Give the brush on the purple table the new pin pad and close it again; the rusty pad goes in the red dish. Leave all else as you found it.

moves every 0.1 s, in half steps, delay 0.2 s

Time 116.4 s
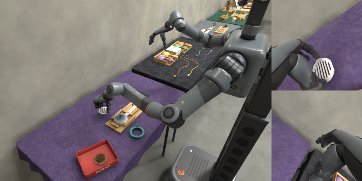C536 R545624563500600500416500554096t517487622i529606624m506607625r482607621e641622574 L456692466500600499589500454036t516490623i526421625m506455564r487458557e544640396

L592474449
L587496453500498498500
L573510462
L545522477
L518526489
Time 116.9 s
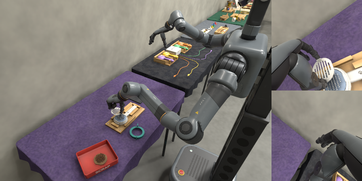C536 R545624563500600500416500554096t517487622i529606623m506607625r482607621e641622574 L480685453499600500590500456036t516490623i526421625m506455563r486458557e560640373

L506520498
hold
hold
hold
L498504500
L498508500
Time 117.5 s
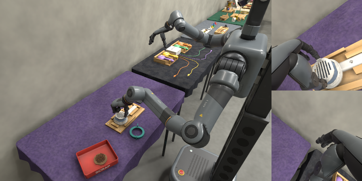C536 R545624563500600500416500554096t517487622i529606624m506607625r482607621e641622574 L483689452500600500590500456036t516490623i526421625m506455563r486458557e562641371

L498510502
L498510502
L500510502
L502508500
hold
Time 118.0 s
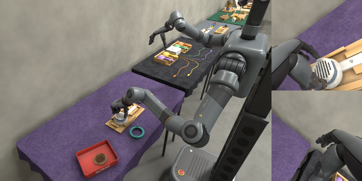C536 R545624563500600500416500554096t517487622i529606624m506607625r482607621e641622574 L482691452500600500590500456036t516490623i526421625m506455563r486458557e563642372

L500502500
Lt503490500r500499500
hold
L500500500
L500506500
